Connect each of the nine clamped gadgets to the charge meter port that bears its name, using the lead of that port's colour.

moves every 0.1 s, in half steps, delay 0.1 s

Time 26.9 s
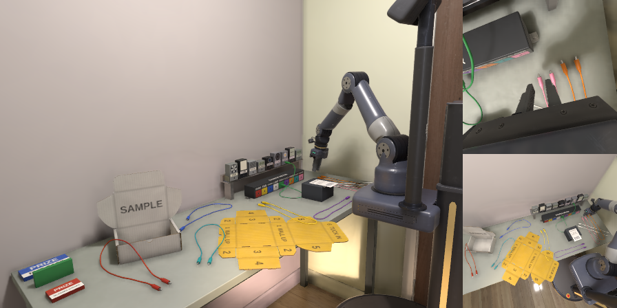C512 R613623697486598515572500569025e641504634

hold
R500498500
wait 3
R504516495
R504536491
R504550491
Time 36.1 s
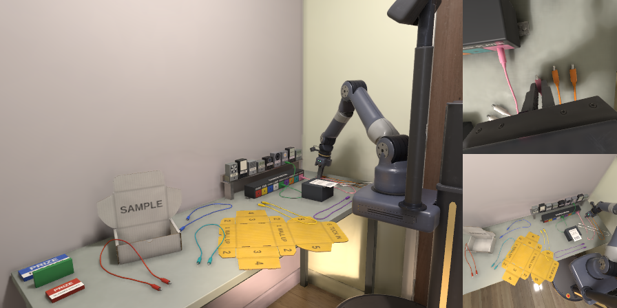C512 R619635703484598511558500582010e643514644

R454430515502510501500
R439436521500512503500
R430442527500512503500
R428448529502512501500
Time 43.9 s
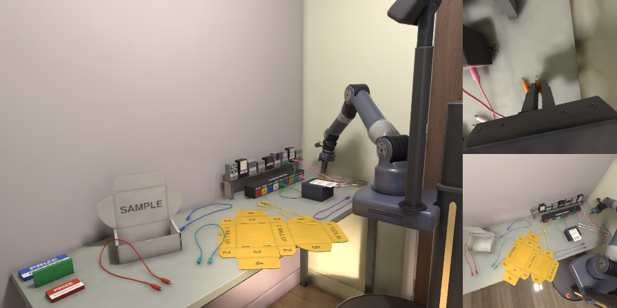C512 R628631718485598513565500576010e648517648

R426426522502506504500
R423440529500508503500
R426454535502508501500
R441478536502504501500
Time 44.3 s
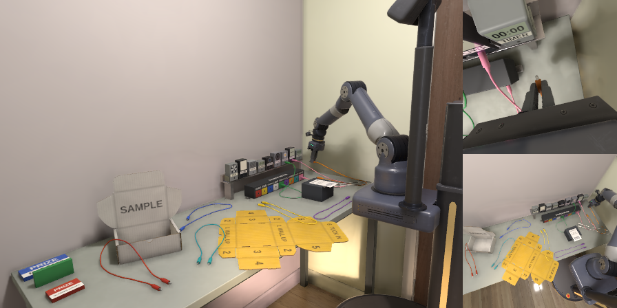C512 R611615724484598515570500572010e640516645

R460494530
R482502517
hold
R501498498502500501500
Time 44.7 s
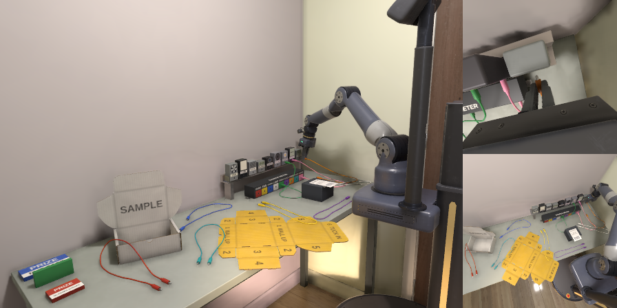C512 R603614729484597516570500571010e637520647

hold
hold
R495500504
R491500508
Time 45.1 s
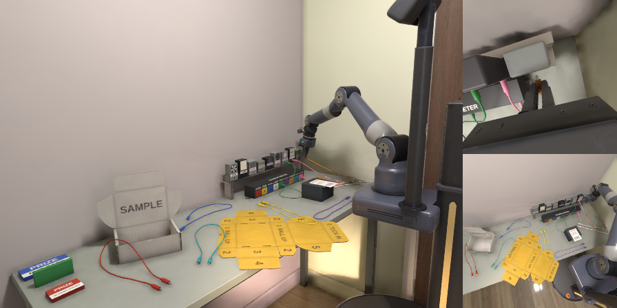C512 R603614729484597516570500571010e637520647

R491500508
R492498507
R492500507
R490498510
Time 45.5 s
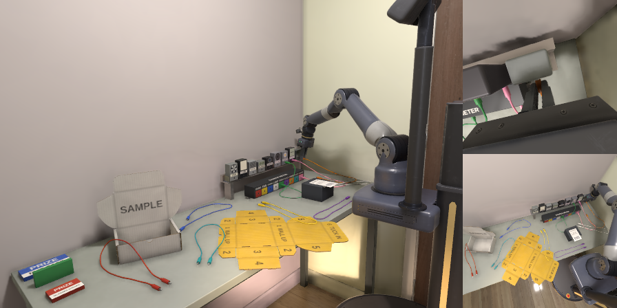C512 R601614731484597516570500571010e636523648

R486498512
R482498517
R481498518
R481498518
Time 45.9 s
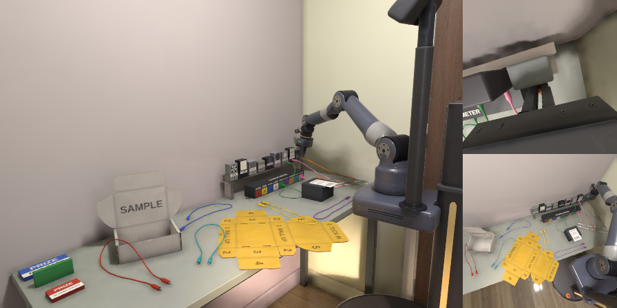C512 R600614733485598515570500571010e635526650

hold
R481500518
hold
hold
R484502515513500512500
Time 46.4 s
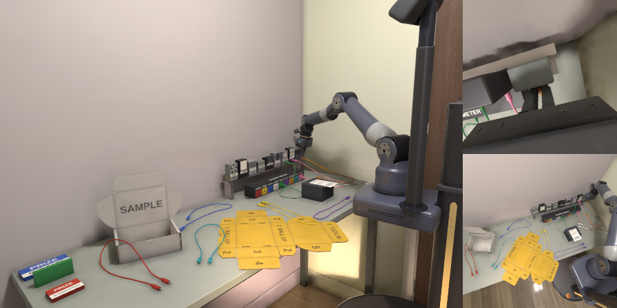C512 R600614733486598513571500571010e635527650

R486504515520500517500
hold
R485502516
R484500515498500496500
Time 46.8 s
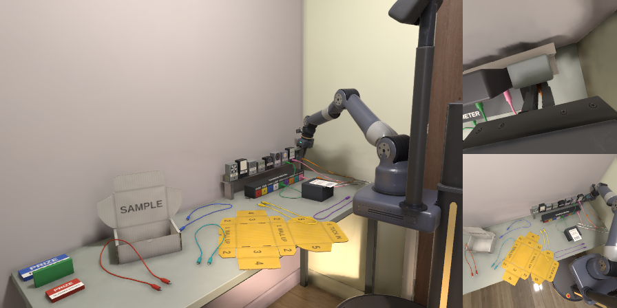C512 R600614733480596519571500571010e636523649

R484498515490500490500
hold
R485500516506500505500
R485502516510500507500
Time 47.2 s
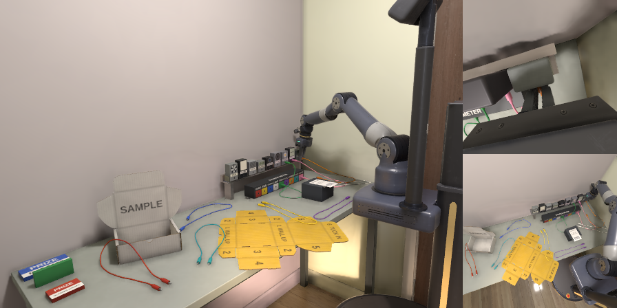C512 R600614733486598513571501571010e634528651

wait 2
R482500517
R484500515
R492500507
R501500498
